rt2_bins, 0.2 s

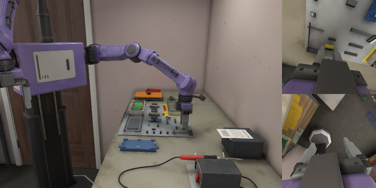R 415 -280 229, 0 0 -100, 0 -100 0, 94. L 650 380 29, 0 0 -100, -71 71 0, 29. Base. Camera 1125 -410 439, -67 69 -27, 72 70 -1

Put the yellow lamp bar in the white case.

0 128 128 128 128 128 128 0 128 128 132 128 128 129 184 128 128 128
